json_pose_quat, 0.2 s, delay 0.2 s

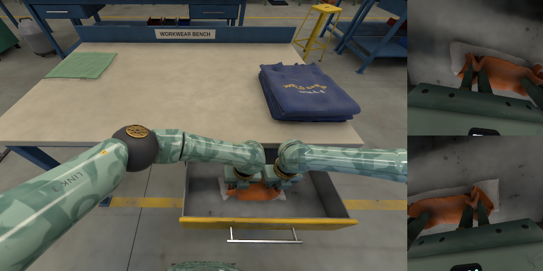R 418 -250 674, 0 1 -100, 1 -100 -1, 11. L 418 -122 674, 1 2 -100, -1 -100 -2, 12. Base. Head 0 52. Camera 186 0 1265, 62 0 -78, 0 -100 0
{"right": {"position": [0.418, -0.250, 0.674], "rotation": [0.003, -1.000, -0.005, 0.000], "gripper": 0.011}, "left": {"position": [0.418, -0.122, 0.674], "rotation": [0.009, -1.000, 0.003, -0.006], "gripper": 0.012}, "base": [0.000, 0.000, 0.000], "head": [-0.001, 0.899]}

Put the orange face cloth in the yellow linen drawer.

{"right": {"position": [0.419, -0.251, 0.665], "rotation": [0.003, -1.000, -0.003, 0.000], "gripper": 0.006}, "left": {"position": [0.419, -0.122, 0.665], "rotation": [0.009, -1.000, 0.002, -0.006], "gripper": 0.007}}
